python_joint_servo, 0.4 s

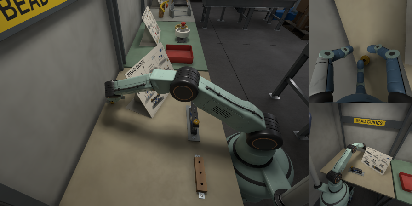R joints 15 47 58 -43 46 -103, 666 -327 49, 25 -62 -74, -31 68 -67, 40, tips 0 -28 146, 25 13 146, -24 14 146. Torso joints 182. Base. Camera 381 372 703, 3 -70 -71, -100 -4 -1
arm.servo_j([0.269, 0.815, 1.014, -0.759, 0.806, -1.792])
arm.gripper.move(0.040)
arm.move_thumb(0.000, -0.028, 0.146)
arm.move_index(0.025, 0.013, 0.146)
arm.move_middle(-0.024, 0.014, 0.146)
torso.move(0.182)
base.move(0.000, 0.000, 0.000)

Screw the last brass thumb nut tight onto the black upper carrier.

arm.servo_j([0.269, 0.826, 1.020, -0.770, 0.795, -1.776])
arm.move_thumb(0.000, -0.029, 0.146)
